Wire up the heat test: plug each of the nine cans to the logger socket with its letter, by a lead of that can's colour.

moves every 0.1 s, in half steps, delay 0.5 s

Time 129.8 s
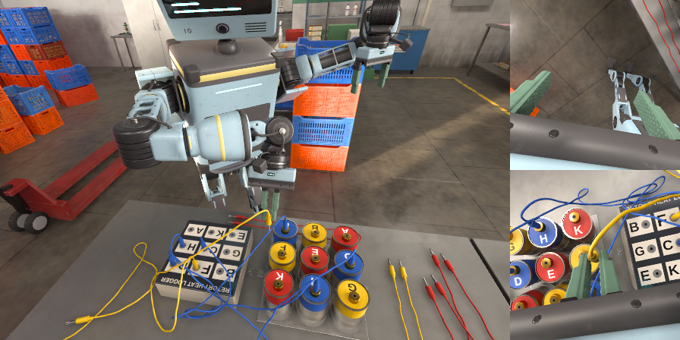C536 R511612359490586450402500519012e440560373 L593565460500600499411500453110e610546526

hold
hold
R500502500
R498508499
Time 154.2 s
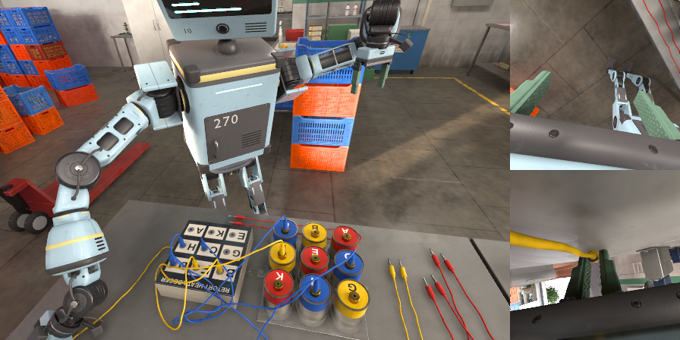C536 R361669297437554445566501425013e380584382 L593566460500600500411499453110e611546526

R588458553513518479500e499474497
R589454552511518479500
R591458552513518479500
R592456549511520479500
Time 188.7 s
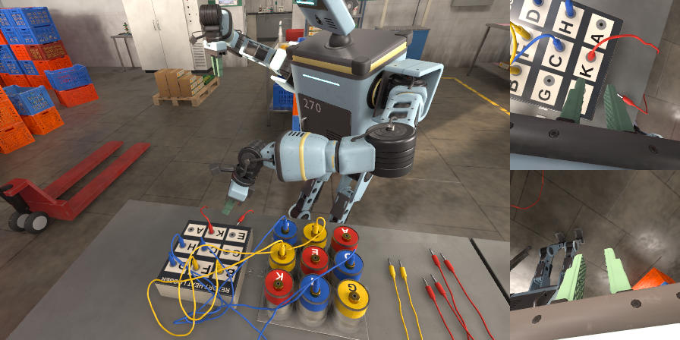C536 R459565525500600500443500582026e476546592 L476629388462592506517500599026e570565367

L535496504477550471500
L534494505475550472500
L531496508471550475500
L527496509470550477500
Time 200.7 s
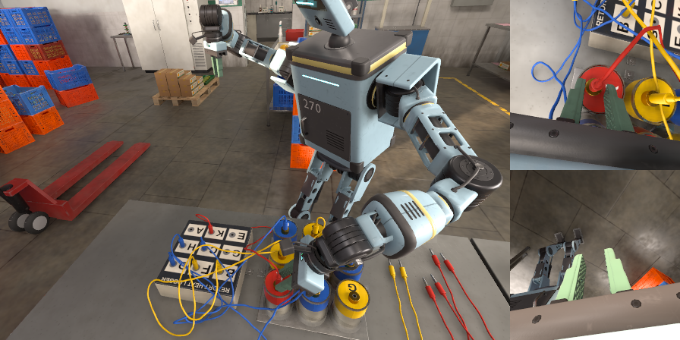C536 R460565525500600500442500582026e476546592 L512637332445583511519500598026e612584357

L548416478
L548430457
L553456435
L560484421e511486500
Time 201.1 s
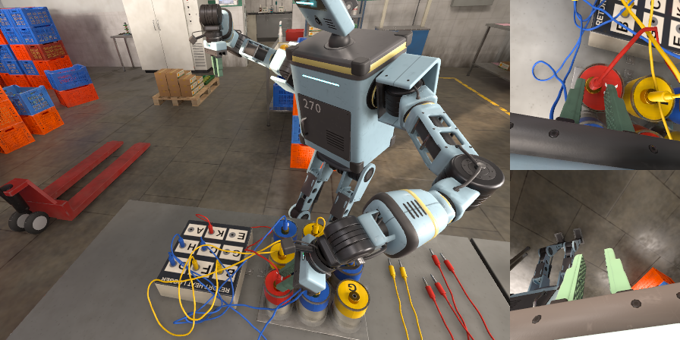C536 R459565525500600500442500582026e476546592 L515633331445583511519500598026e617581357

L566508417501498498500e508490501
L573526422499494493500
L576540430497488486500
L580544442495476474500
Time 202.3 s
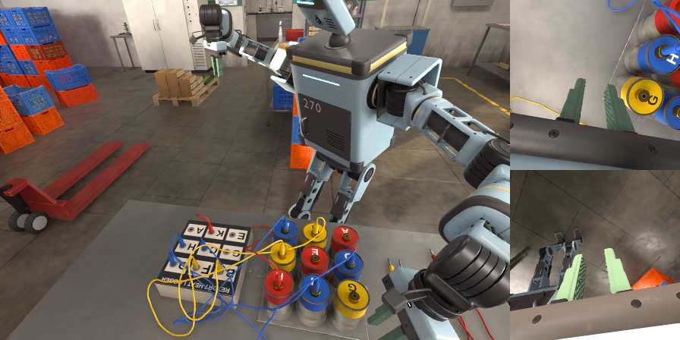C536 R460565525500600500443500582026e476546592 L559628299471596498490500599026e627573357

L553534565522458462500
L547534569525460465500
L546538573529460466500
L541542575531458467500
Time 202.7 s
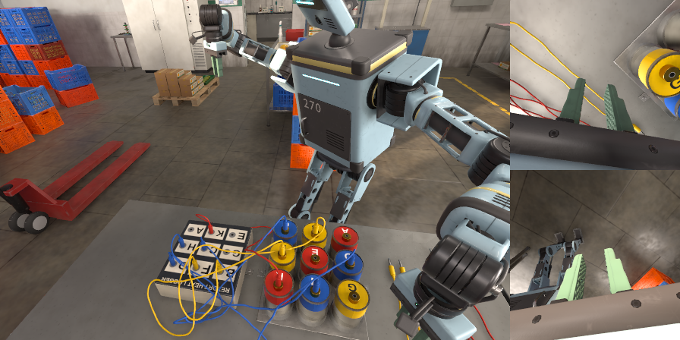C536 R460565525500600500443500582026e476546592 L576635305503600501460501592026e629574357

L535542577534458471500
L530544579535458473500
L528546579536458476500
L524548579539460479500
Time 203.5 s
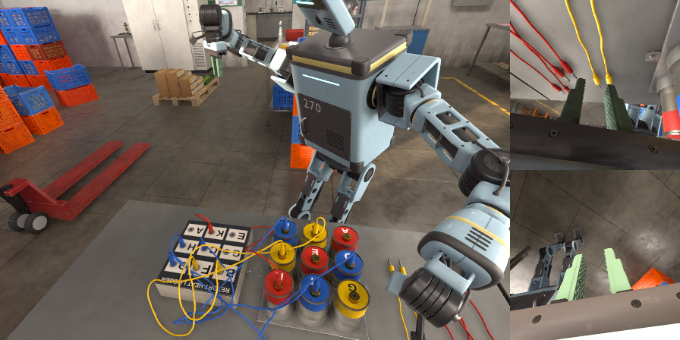C536 R459565525500600500442500582026e476546592 L594652336533577554414502551026e625584358

hold
hold
hold
L499516517501498503496
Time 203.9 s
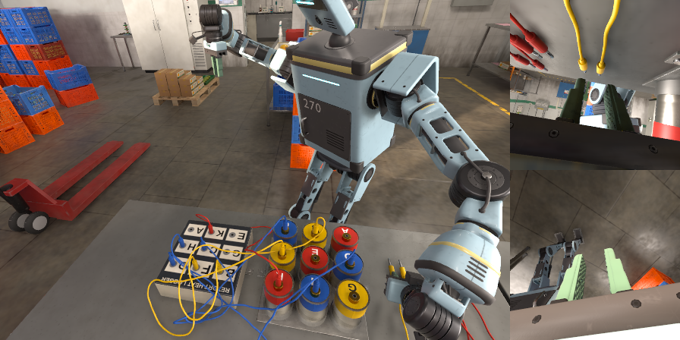C536 R460565525500600500442500582026e476546592 L598661350524557579404502527026e624592361

L502530533500494504500e521498502
L505530536
L506518528499498502500
L503512514
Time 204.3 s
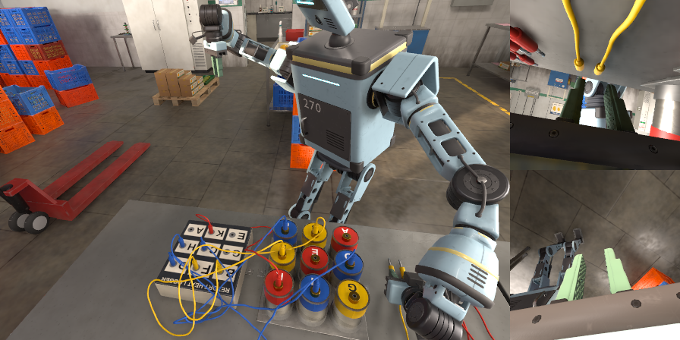C536 R459565525500600500443500582026e476546592 L598662352521554582403502523026e624592361

L502512505
L499512502
L500510500
L501506498
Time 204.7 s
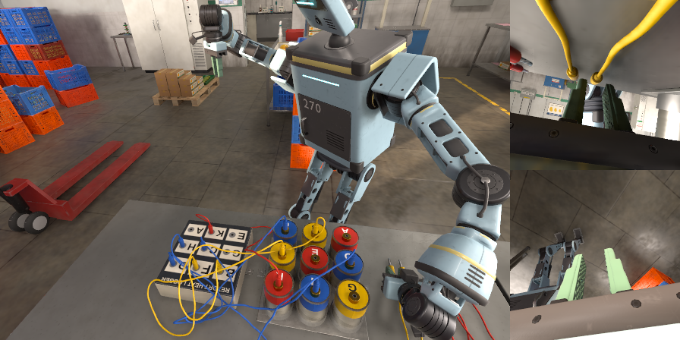C536 R460565525500600500443500582026e476546592 L599668359518554582402500521022e629592362

hold
hold
hold
L501502498499500502478
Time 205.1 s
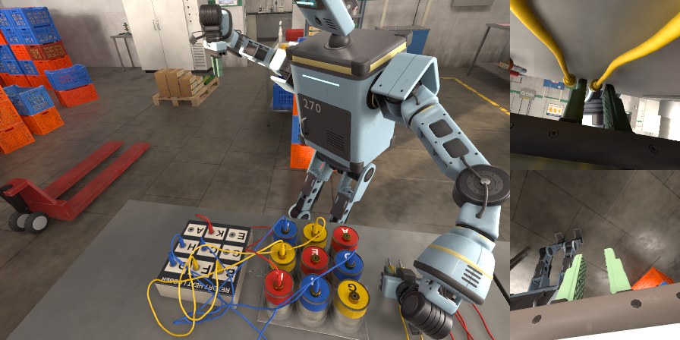C536 R459565525500600500443500582026e476546592 L599670360517554582402500521022e628594362

L501496498
L494464498495500502500
L492428494493500501500
L489406491488500502500
L489400491486500503500
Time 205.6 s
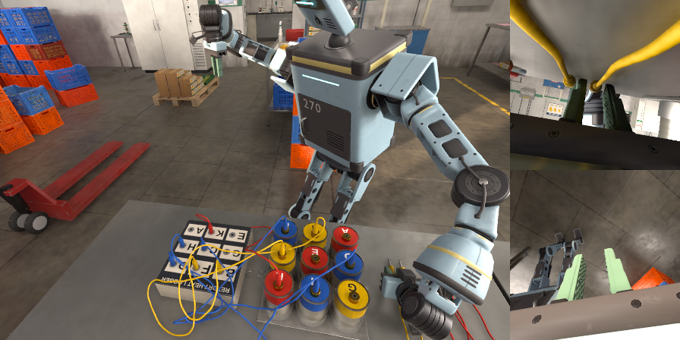C536 R459565525500600500442500582026e476546592 L599670360517554582402500521021e628594362

L487396488486500503500
L486398488486500503500
L478402485479500504500
L470408477471500508500
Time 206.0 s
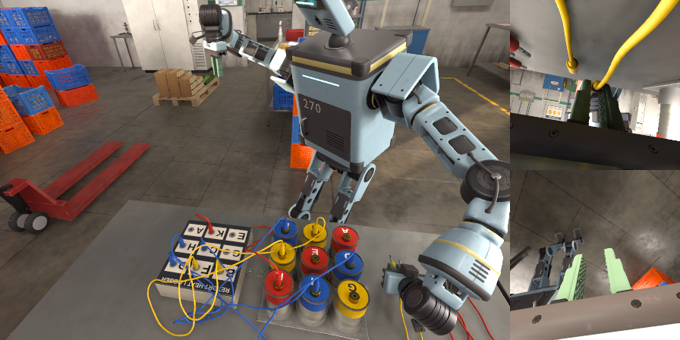C536 R459565525500600500443500582026e476546592 L598660359517557580402500521012e635585361

L457420467459498509500
L448434459448498511500
L443442455443498511500
L441442454441500513500
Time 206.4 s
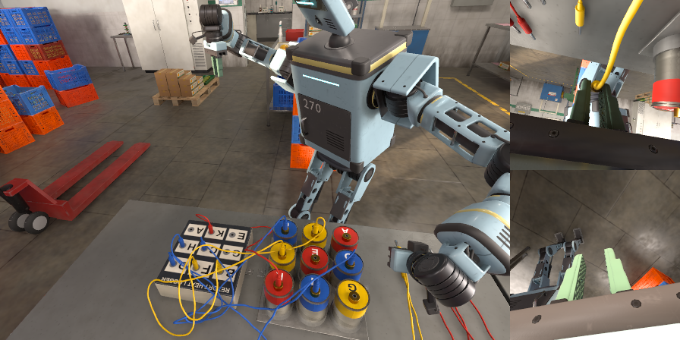C536 R459565525500600500443500582026e476546592 L595638356515567572402500521012e644574362

L441446454441500513500
L441450454443498513500
L442462452443498511500e483490493
L440476452441500513500
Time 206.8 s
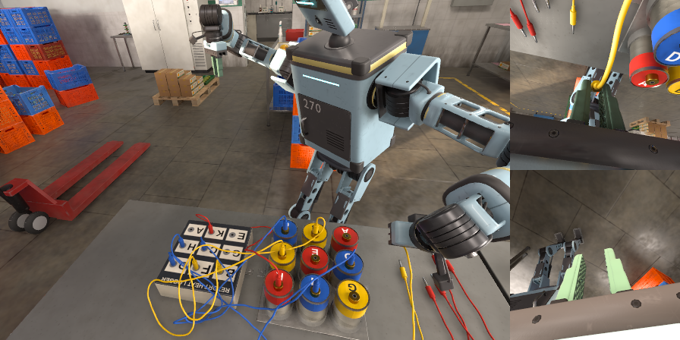C536 R460565525500600500442500582026e476546592 L585621349509588546402500520012e646569362

L440496452441500513500
L443520455443498511500
L448550459450498512500
L458574465457500510500
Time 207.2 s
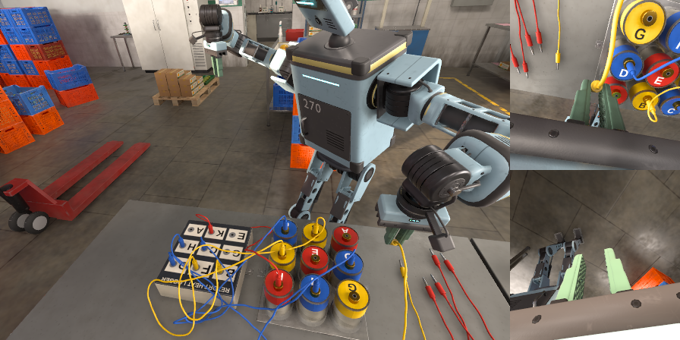C536 R460565525500600500443500582026e476546592 L573610339501600505402500519012e643567361

L472574478472500506500
L486558488484500502500
L495534496
hold
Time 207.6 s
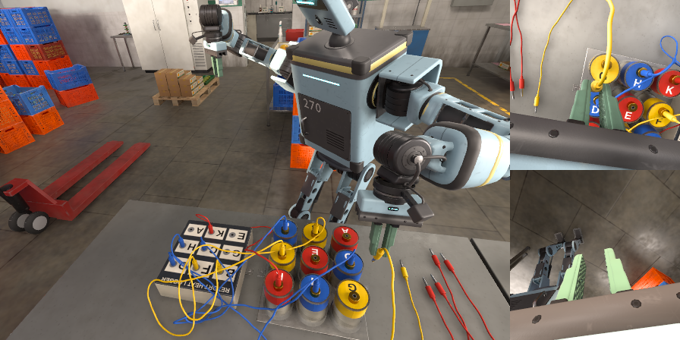C536 R459565525500600500442500582026e476546592 L560611329493593463402500518012e639569359

L502502501500500500500
hold
hold
hold
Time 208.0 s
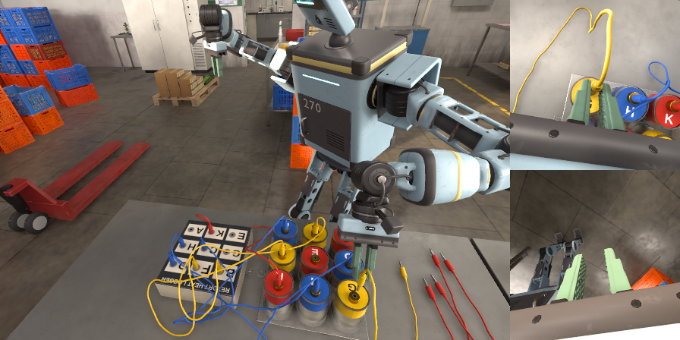C536 R459565525500600500442500582026e476546592 L555624324490584446402500518012e636574359

L501502503
L502508505
L503512508
L502512505
L499512502
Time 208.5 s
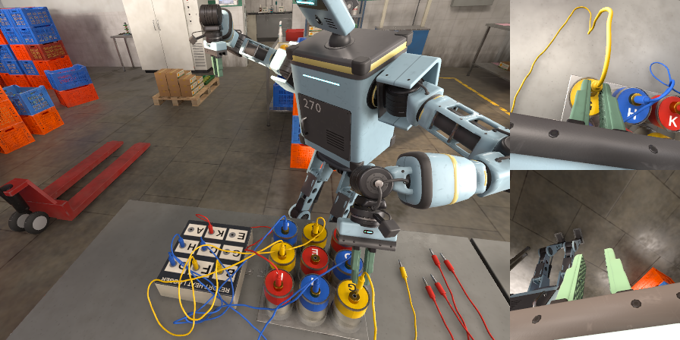C536 R459565525500600500443500582026e476546592 L555625324490584446402500519012e637574359

L500512500
L500510500
hold
hold
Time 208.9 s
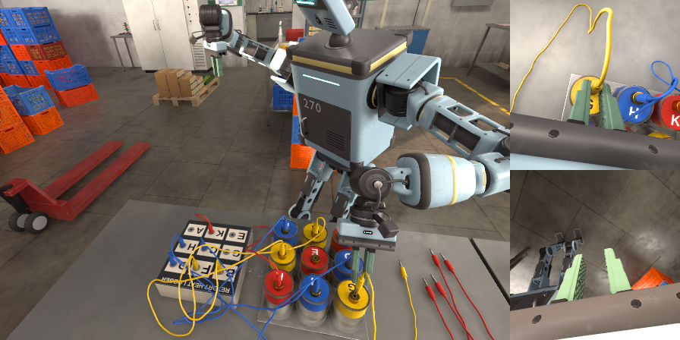C536 R459565525500600500443500582026e476546592 L555627325490584446402500518012e637574359

L500504500
L500508500
L500512500
L502516501
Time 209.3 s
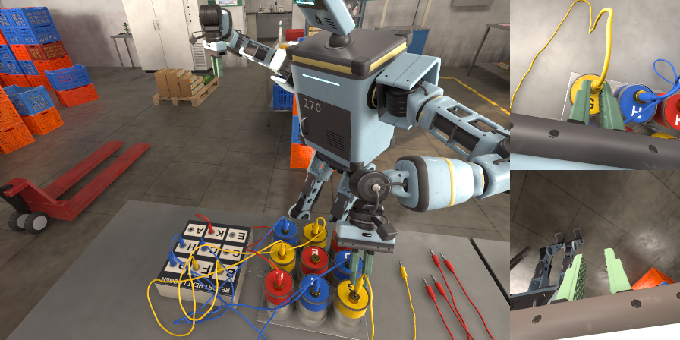C536 R459565525500600500443500582026e476546592 L555629325490583446402500518012e637575359

L501518503
L502514501
L502512501
L502516501
L502518501
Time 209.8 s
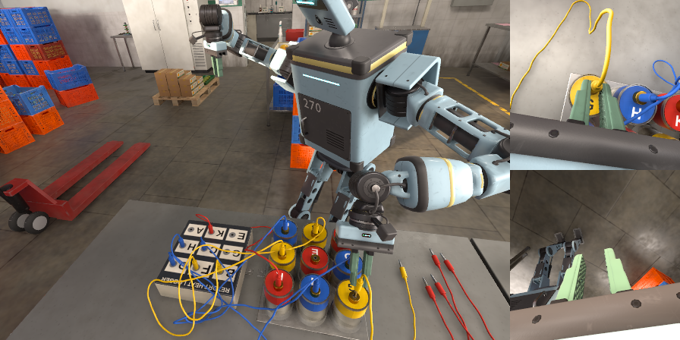C536 R459565525500600500443500582026e476546592 L555629325489583445402499518012e637575359

L502522501
L502526501
L502532501
L502536501
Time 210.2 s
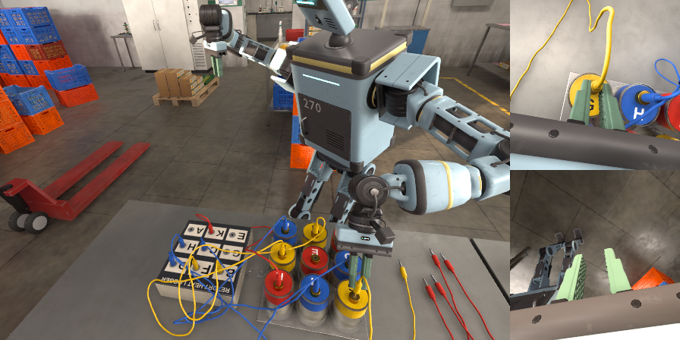C536 R460565525500600500443500582026e476546592 L555631325489583445402499519012e637576359

L503530503
L503522503
L502518501
L502520501503500499500
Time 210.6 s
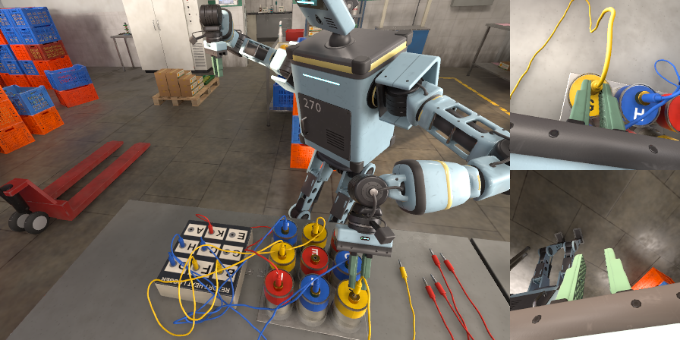C536 R460565525500600500442500582026e476546592 L555632325489582444402499518012e636576360

L502520501
L502520501
L502524501
L502526501
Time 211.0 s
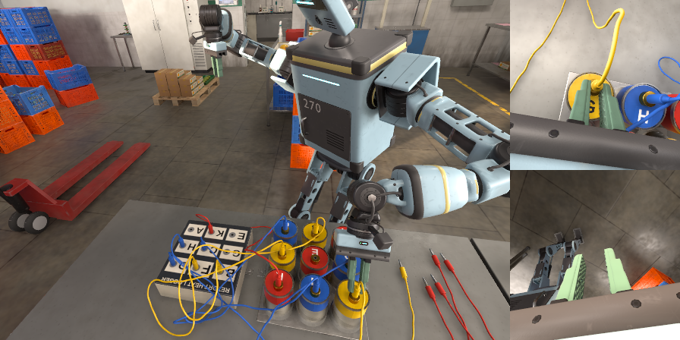C536 R459565525500600500443500582026e476546592 L555636325489583445402499519012e636577359

hold
hold
L502518501
L502510501
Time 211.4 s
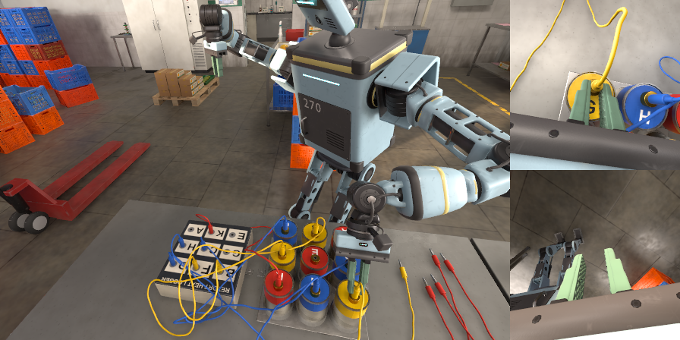C536 R460565525500600500442500582026e476546592 L555636325489582444402499518012e636577360

L502508501
L502508501503500499514
hold
hold
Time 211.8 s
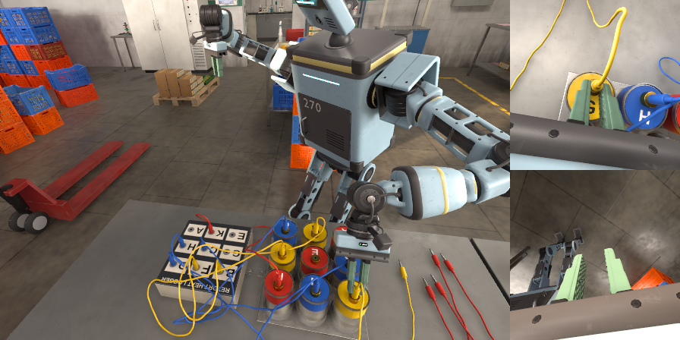C536 R460565525500600500442500582026e476546592 L555636325489582444402499518012e636577360

hold
L500494504
L505468526501500498500
L512436546
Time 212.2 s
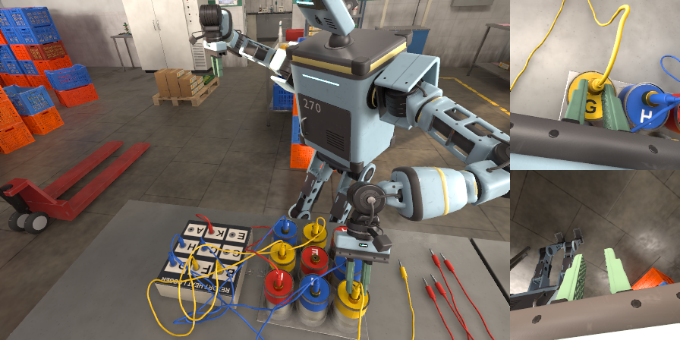C536 R460565525500600500442500582026e476546592 L555637325489583445402500518026e636578360

L522414548499500497500
L534410538501500498500
L562434523510500497500
L589466515519498495500
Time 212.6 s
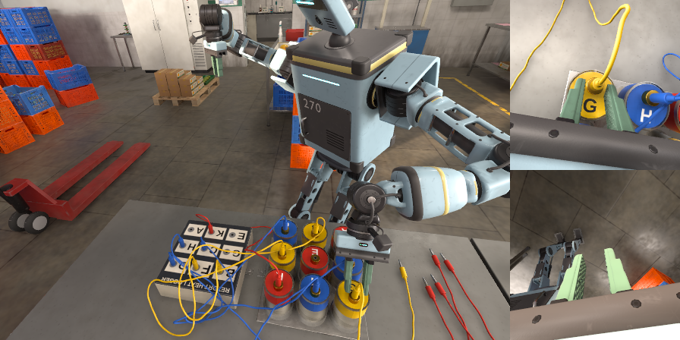C536 R459565525500600500443500582026e476546592 L555634327490583445402500518026e637577360

L590498513538498492500
L575520518554498490500
L557542519561498488500
L548560520564498487500
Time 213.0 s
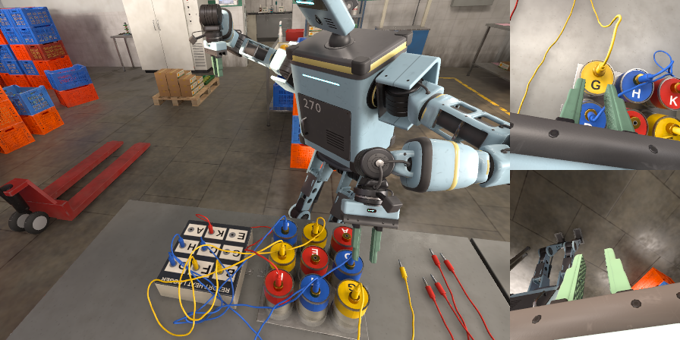C536 R459565525500600500443500582026e476546592 L563617335490584447402500519026e645569362

L548574520563496489500
L548580520563496489500
L547584522563498489500
L546582521562498491500
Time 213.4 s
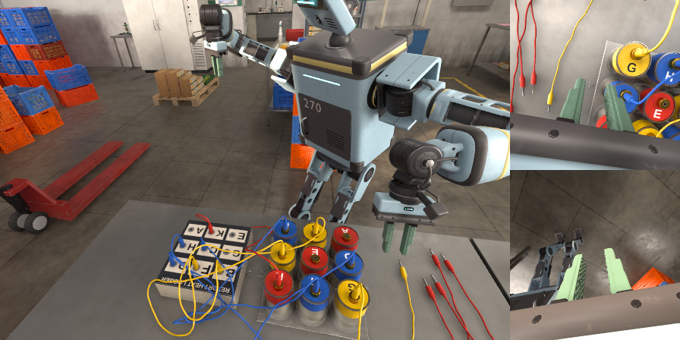C536 R460565525500600500443500582026e476546592 L580620339497598479402501517026e656563367

L546580519562498491500
L546578519560498490500
L543572516556498490500e438556483
L540564512551498491500
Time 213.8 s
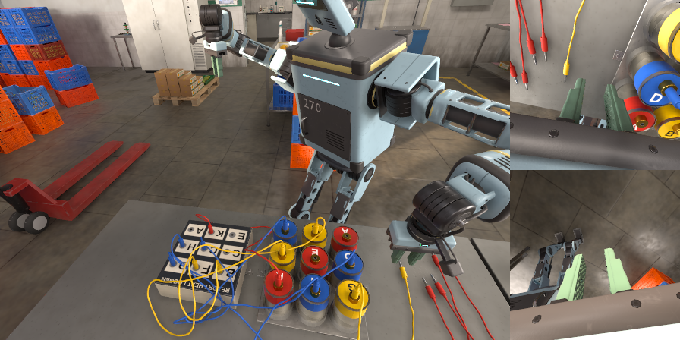C536 R460565525500600500443500582026e476546592 L590637343505596526401501515026e653567365

L533554509544498492500
L529548510537498494500
L520532504523498496500
L510514502510500497500
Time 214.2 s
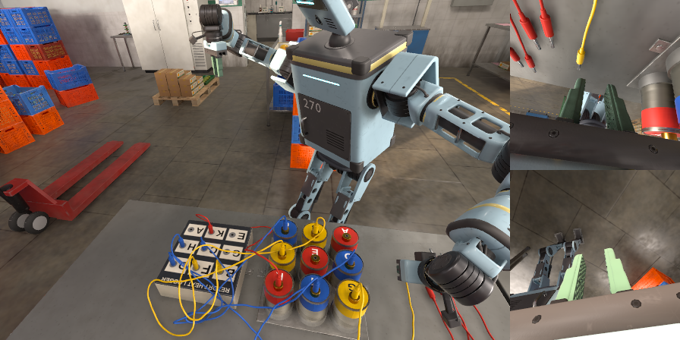C536 R460565525500600500442500582026e476546592 L600654348510575566401500514026e642578362

hold
hold
hold
L502512520497504501496
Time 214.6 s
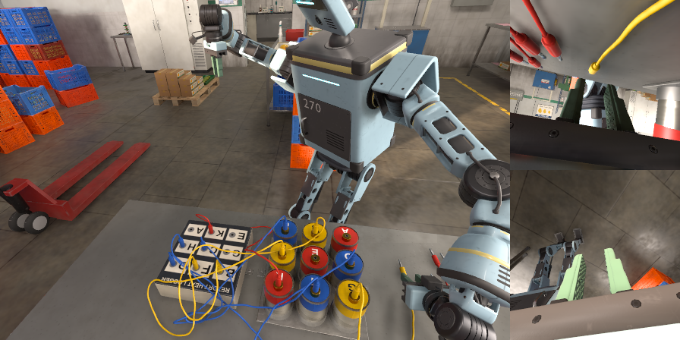C536 R459565525500600500443500582026e476546592 L606663349511554584401500512026e628592361

L503522540495510502500
L507522542
L505516530
L502514516
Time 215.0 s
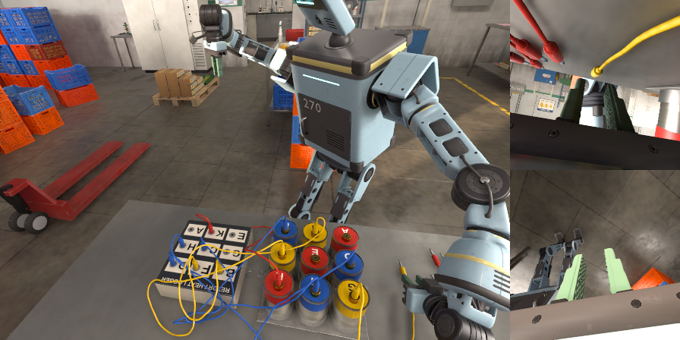C536 R460565525500600500443500582026e476546592 L606663350511553584401501513026e627592361

L500512504
L500512500
L500510500
hold
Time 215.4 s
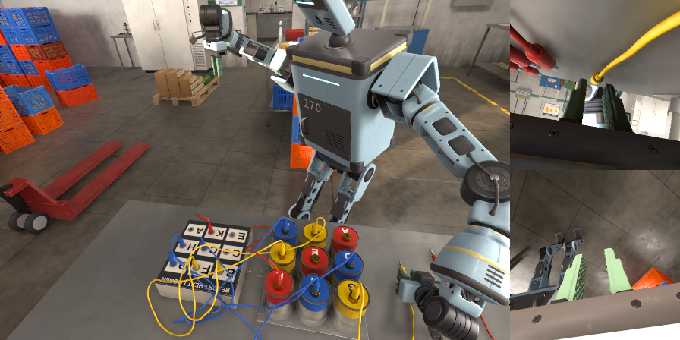C536 R460565525500600500442500582026e476546592 L607668357515555582402500517022e633591362

hold
hold
L500504500500500500478
L498496499
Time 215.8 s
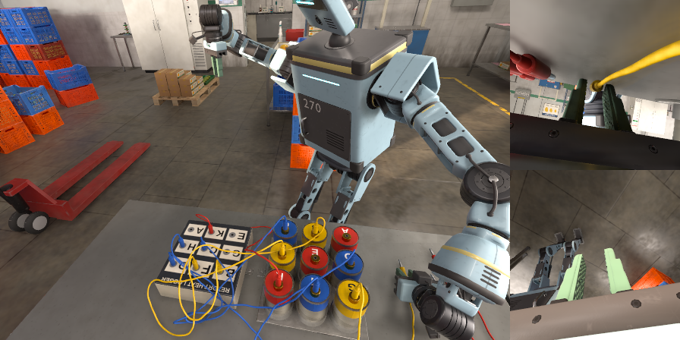C536 R459565525500600500442500582026e476546592 L607670358515555583402500517022e632592362

L491466501496502500500
L482432501492502503500
L473410502488502504500
L465400505488502502500
L462396504488502502500
L460398503488502504500
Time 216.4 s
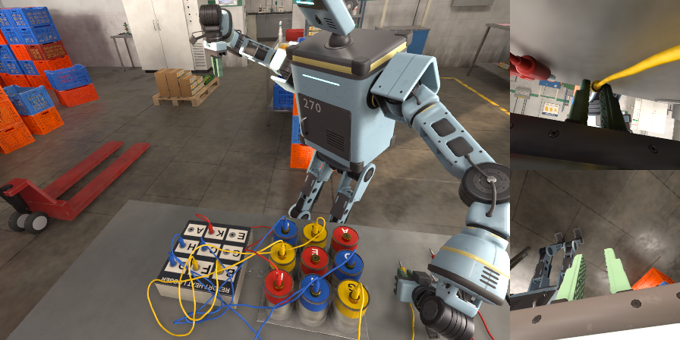C536 R459565525500600500442500582026e476546592 L607669358515554583402500517012e634590362

L455400503486502503500
L450404506483504504500
L435416506479504504500
L419432508474504506500
